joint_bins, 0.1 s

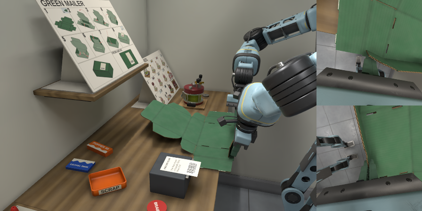R joints 75 27 -106 105 60 -59 -4, 339 -50 807, 3 21 -98, 100 0 3, 3. L joints 75 41 -114 113 41 -53 92, 342 151 782, 20 -17 -96, -1 -99 17, 0. Torso joints 513. Base. Camera 363 966 1286, 29 -88 -38, -95 -31 -2

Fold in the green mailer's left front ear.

128 128 128 128 128 128 128 13 132 119 129 112 153 130 111 1 128 128 128 128
